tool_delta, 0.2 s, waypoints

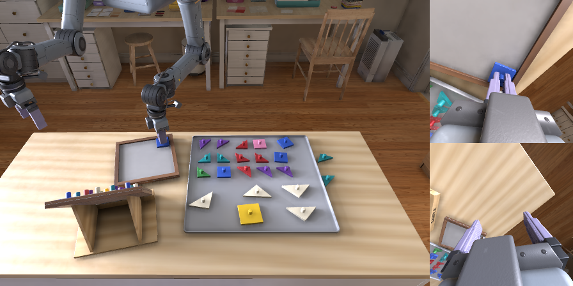R -622 579 734, 0 100 0, -81 0 59, 94. L -219 750 816, 0 100 0, -43 0 90, 12. Camera 788, -1 69 72, 100 1 0

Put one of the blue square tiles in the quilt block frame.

R500500500 L497501501500500500489
